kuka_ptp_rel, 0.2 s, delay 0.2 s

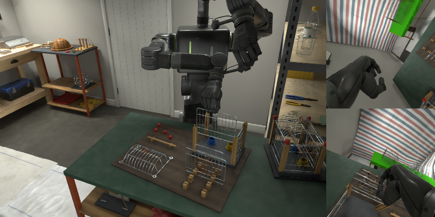R joints 91 7 -92 91 -135 96 -67, 527 44 256, 22 10 -97, 87 -46 15, 0, tips 18 39 106, 20 52 108, 7 45 63, -10 43 57, -22 41 52. L joints 115 4 -90 35 75 -80 -8, 663 131 496, 15 48 -86, -89 45 10, 5, tips 17 -33 106, 18 -61 108, 7 -44 74, -10 -41 66, -22 -39 60. Torso joints 388. Base. Camera 1421 -65 757, -88 -11 -47, -10 99 -4

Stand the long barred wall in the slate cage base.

R: PTP_REL {A1 -2.99, A2 -0.63, A3 -2.79, A4 -1.41, A5 -2.82, A6 -2.37, A7 2.10}
L: PTP_REL {A1 0.01, A2 0.03, A3 0.00, A4 0.06, A5 0.00, A6 -0.01, A7 0.03}
L: GRIP(5.3)
